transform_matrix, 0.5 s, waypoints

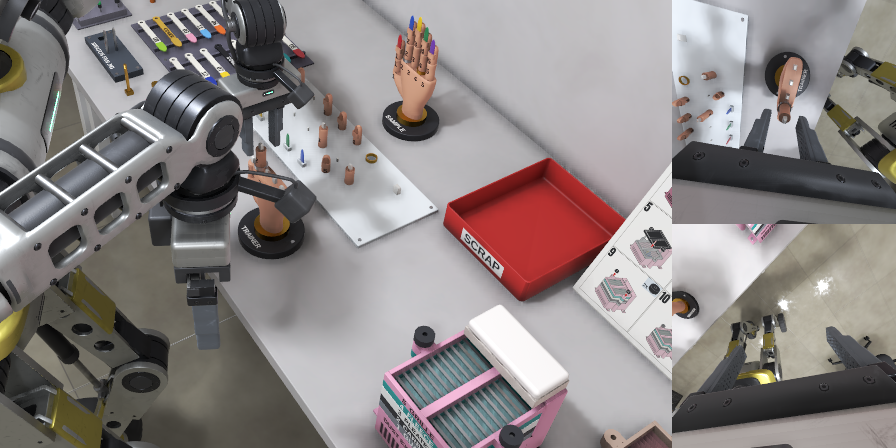R 296 -274 1157, 0 0 -100, 0 -100 0, 110. L 361 154 976, 1 0 -100, -89 -45 0, 35. Base. Camera 334 -767 1758, 11 68 -72, 99 -10 6
right matrix: 1.000 -0.001 0.001 0.296 -0.001 -1.000 0.001 -0.274 0.001 -0.001 -1.000 1.157; gripper: 0.110
left matrix: 0.454 -0.891 0.006 0.361 -0.891 -0.454 -0.002 0.154 0.005 -0.004 -1.000 0.976; gripper: 0.035
base: 0.000 0.000 0.000

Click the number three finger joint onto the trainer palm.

right matrix: 1.000 -0.002 0.000 0.296 -0.002 -1.000 0.001 -0.274 0.000 -0.001 -1.000 1.157
left matrix: 0.461 -0.887 -0.003 0.410 -0.887 -0.461 -0.002 0.231 0.000 0.004 -1.000 0.987
base: 0.000 0.000 -0.001
